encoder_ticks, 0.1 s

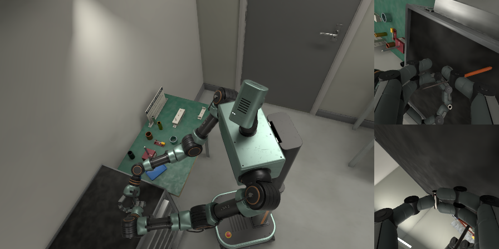R joints 34 -11 51 48 -53 144, 698 36 207, 48 73 -48, -71 0 -71, 2, tips 0 -11 130, 12 8 131, -12 8 131. L joints 41 -6 60 32 -100 -96, 605 48 234, -6 -59 -81, 26 77 -58, 15, tips 0 16 146, 12 -15 147, -12 -15 147. Torso joints 868. Base. Camera 292 513 1533, -1 -58 -81, -98 18 -12
2438,1924,2629,2591,1443,3686,2,0,-11,130,12,8,131,-12,8,131,2509,1980,2733,2415,907,951,15,0,16,146,12,-15,147,-12,-15,147,868,0,0,2048

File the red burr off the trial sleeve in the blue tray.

2438,1924,2629,2592,1444,3685,0,0,-4,126,12,1,127,-12,4,129,2500,1984,2751,2403,916,838,15,0,17,145,12,-15,147,-12,-16,147,868,0,0,2048
